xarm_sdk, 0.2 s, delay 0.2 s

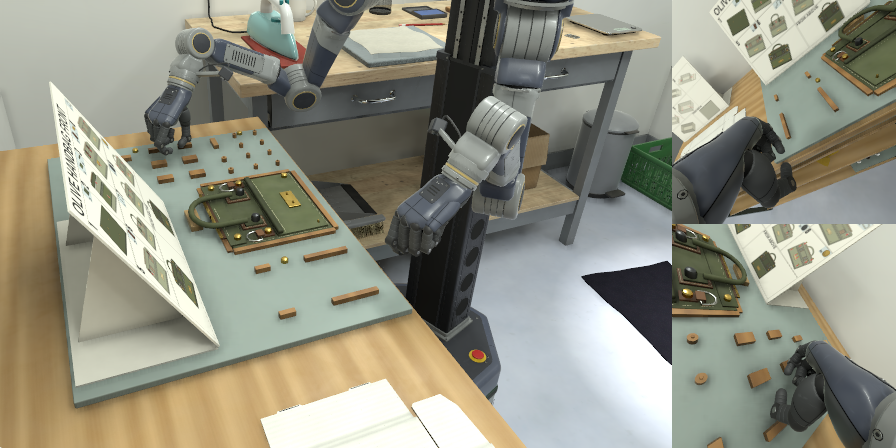R 476 -355 29, 1 1 -100, 95 32 1, 11, tips 18 28 106, 18 66 108, 6 43 74, -10 40 66, -21 39 59. L 417 271 70, -1 0 -100, -97 26 1, 6, tips 18 -31 107, 18 -62 108, 7 -44 74, -9 -40 66, -21 -39 60. Base. Camera 1077 736 640, -60 -58 -55, -72 70 4
right.set_servo_cartesian([476.2, -355.1, 28.9, 179.2, -0.1, 108.7])
right.set_gripper_position(101)
right.move_thumb(17.7, 28.3, 106.3)
right.move_index(17.8, 66.2, 107.7)
right.move_middle(6.2, 43.2, 74.0)
right.move_ring(-9.9, 40.1, 66.0)
right.move_little(-21.1, 39.4, 59.4)
left.set_servo_cartesian([416.9, 271.0, 70.1, 179.4, 0.1, -105.0])
left.set_gripper_position(57)
left.move_thumb(17.7, -31.3, 106.6)
left.move_index(17.8, -62.0, 108.2)
left.move_middle(6.5, -43.6, 73.8)
left.move_ring(-9.5, -40.5, 66.0)
left.move_little(-21.5, -38.9, 59.5)
base.move(0.0, 0.0, 0.0)

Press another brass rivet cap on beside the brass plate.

right.set_servo_cartesian([518.6, -440.6, 27.0, 178.2, 0.3, 100.9])
right.move_thumb(17.6, 28.4, 106.3)
right.move_index(17.9, 66.2, 107.7)
right.move_middle(6.2, 43.2, 74.2)
right.move_ring(-9.9, 40.1, 65.5)
right.move_little(-20.8, 39.5, 59.5)
left.set_servo_cartesian([417.0, 270.7, 70.4, 179.4, 0.1, -105.0])
left.move_thumb(17.7, -31.5, 106.7)
left.move_index(18.4, -61.1, 108.3)
left.move_middle(6.5, -43.9, 73.0)
left.move_ring(-9.5, -40.1, 65.3)
left.move_little(-21.1, -39.1, 59.0)
base.move(-0.1, 0.0, 0.0)
